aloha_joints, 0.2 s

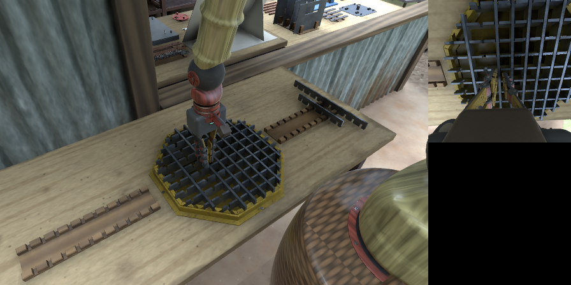R joints -12 27 33 103 -3 16 10, 500 97 62, 0 -2 -100, 9 -100 2, 13. Torso joints 382. Base. Camera 13 376 662, 61 -38 -69, -50 -86 3
[-0.211, 0.479, 0.572, 1.805, -0.054, 0.283, 0.173, 0.10, 0.382, 0.000, 0.000, 0.000]

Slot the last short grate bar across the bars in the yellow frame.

[-0.195, 0.438, 0.559, 1.828, -0.051, 0.315, 0.154, 0.14, 0.382, 0.000, 0.000, 0.000]
